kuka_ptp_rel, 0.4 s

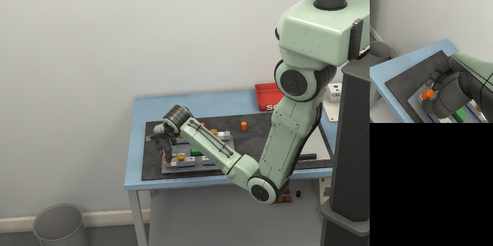R joints -8 8 108 -20 -83 30, 614 24 86, 1 0 -100, 90 -43 1, 31, tips 19 31 149, 31 81 150, 8 81 150, -13 48 80. Torso joints 683. Base. Camera -502 911 1222, 61 -54 -58, -70 -71 -8

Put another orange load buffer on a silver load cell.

PTP_REL {A1 0.48, A2 0.96, A3 1.67, A4 0.35, A5 -2.35, A6 -1.28}
